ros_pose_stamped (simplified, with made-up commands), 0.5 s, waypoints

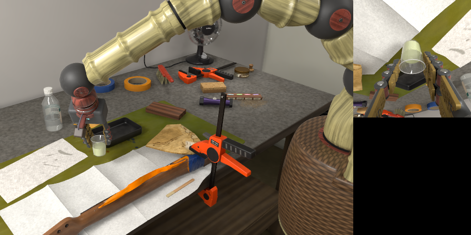R 633 444 1034, 29 -37 -88, 80 60 1, 43. Camera -126 997 1604, 56 -68 -47, -76 -64 2
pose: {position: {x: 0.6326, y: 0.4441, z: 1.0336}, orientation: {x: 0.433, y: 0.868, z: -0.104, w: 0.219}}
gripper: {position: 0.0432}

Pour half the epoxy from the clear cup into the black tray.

pose: {position: {x: 0.6929, y: 0.3571, z: 1.0258}, orientation: {x: 0.492, y: 0.863, z: -0.054, w: 0.101}}
gripper: {position: 0.0415}
